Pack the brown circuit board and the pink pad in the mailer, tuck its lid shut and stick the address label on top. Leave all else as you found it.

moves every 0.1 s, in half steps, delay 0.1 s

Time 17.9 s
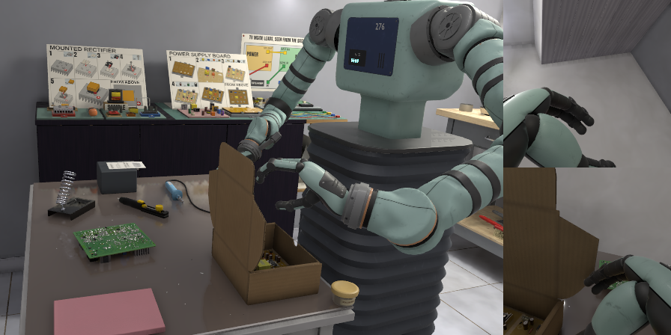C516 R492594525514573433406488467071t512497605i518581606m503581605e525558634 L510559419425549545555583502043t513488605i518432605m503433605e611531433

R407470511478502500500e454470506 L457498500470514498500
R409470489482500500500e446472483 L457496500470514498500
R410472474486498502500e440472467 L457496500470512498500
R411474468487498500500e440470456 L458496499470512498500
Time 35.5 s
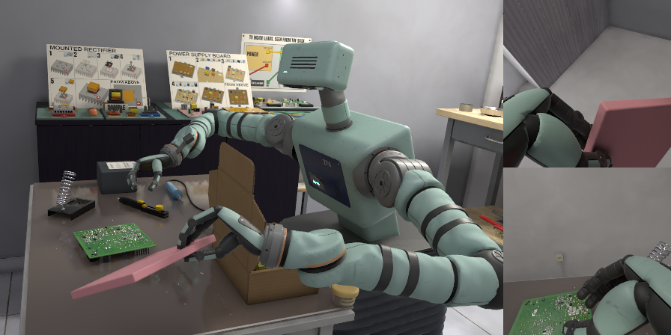C516 R439597533500559419401490493026t513520605i518559606m503558605e476575643 L481576410411544489546585474007t513480605i519461604m503460605e603585416

R504442502e513490493 L505442503500500500500e495442504
R500446500e512488490 L502446501e495444504
R499456502e514486491 L500456500e495452506
R501462503e514484491 L502460501e495456506
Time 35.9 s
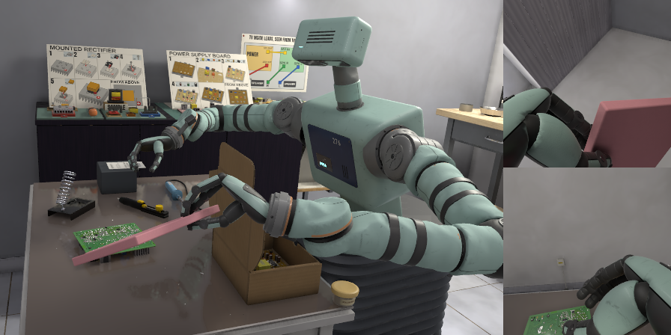C516 R439585533500559419401490493026t513520605i518559606m503558605e479571642 L482565410411544489546585474007t513480605i519461604m503460605e603573417

R502462501e514482491 L502462501e496458507
R502460501e513482489 L501460503e495456506
R499460502e514482489 L502460501e495454506
R499464502e514482489 L502464501t504480495e495456506
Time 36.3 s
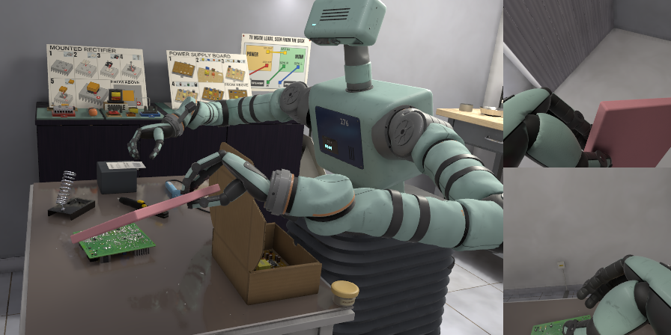C516 R439578533500559419401490493026t513520605i518559606m503558605e482568641 L482557410411544489545585474007t513480605i519461604m503460605e603566418

R502466501e515486488 L500464500e492456507
R500470500e516490486 L500470500501500498500e492460507
R500484500501500498500e516498486 L499484502e492472507
R500496500e511510488 L499498502
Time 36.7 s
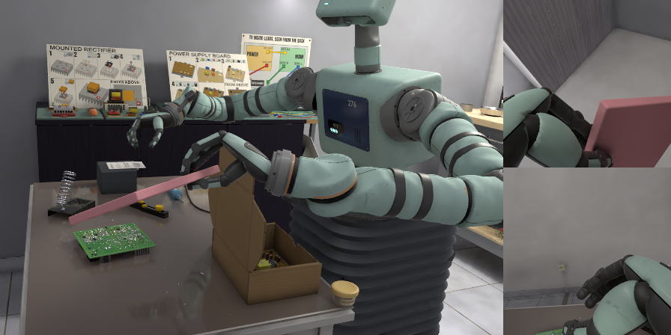C516 R439571533500559419401490493026t513520605i518559606m503558605e485564639 L481551410411545489546585474007t514480605i519461604m503461605e602556420

hold
hold
hold
L504492502500500500500
